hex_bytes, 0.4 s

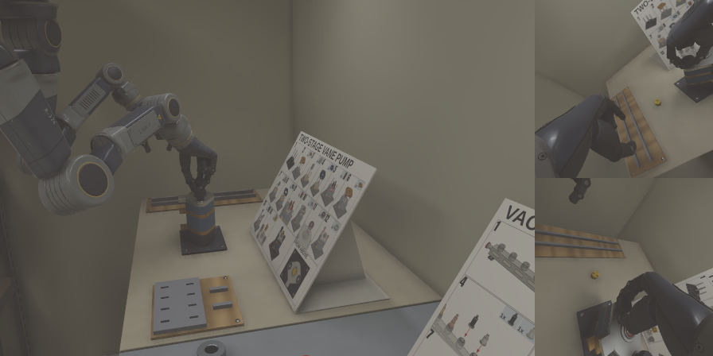R -190 318 1077, -1 100 0, 56 1 83, 13, tips 12 32 123, 24 60 125, 6 60 124, -10 40 61, -21 40 55. L -328 255 1263, 1 100 0, -97 1 -23, 28, tips 15 -17 124, 15 -76 125, 7 -43 74, -10 -40 66, -21 -39 60. Base. Camera 1308, -1 27 96, 100 2 0

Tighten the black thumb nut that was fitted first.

8008037FA80C7FCC13FFF81A85E7C47F97D47E67FA7D57E77FB80D7DF7F78027E2800800800800800800B4F800800800800800800800800800800800800800800800800800800
